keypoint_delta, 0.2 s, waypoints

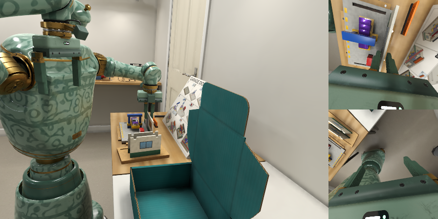R -263 114 543, 0 100 0, -28 0 -96, 110. L -54 323 948, -1 100 0, 97 1 25, 17. Base. Camera 410, 2 29 96, 100 -6 0

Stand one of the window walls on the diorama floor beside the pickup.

R500500500 L500479499500501500500501499 B500500500
